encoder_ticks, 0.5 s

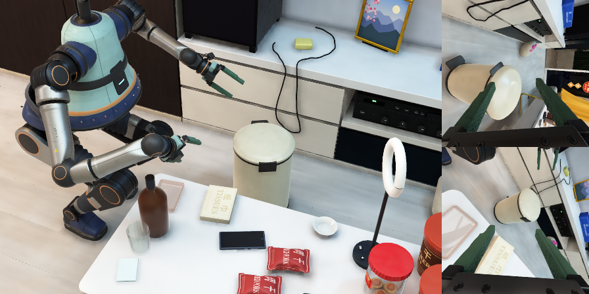R joints 31 38 -25 103 -95 81 -107, 449 -117 612, 10 74 -67, 58 50 64, 80. L joints -38 46 8 121 -2 -33 -37, 401 407 506, 84 14 -53, 52 9 85, 80. Torso joints 35. Camera 1120 -1350 1857, -31 69 -66, 92 40 -1
2399,2479,1762,3217,971,2967,831,80,1615,2567,2142,3430,2023,1671,1627,80,35

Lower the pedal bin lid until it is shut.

2393,2468,1775,3218,962,2978,830,80,1607,2569,2152,3442,2029,1665,1625,80,36
